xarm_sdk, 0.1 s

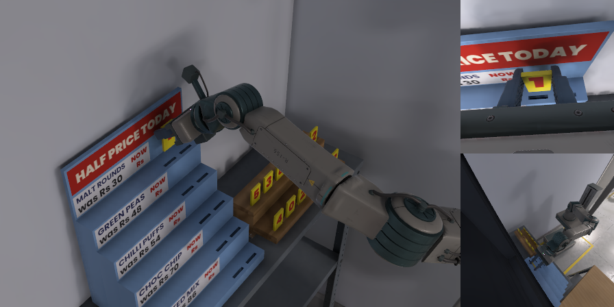R 764 355 356, 79 10 -60, 13 -99 0, 35. Camera 1 970 1121, 52 -55 -65, -72 -69 0
arm.set_servo_cartesian([763.7, 354.7, 355.9, -179.8, -52.9, 7.0])
arm.set_gripper_position(269)

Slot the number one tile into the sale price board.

arm.set_servo_cartesian([760.9, 357.1, 340.4, -179.8, -52.9, 7.1])
arm.set_gripper_position(193)
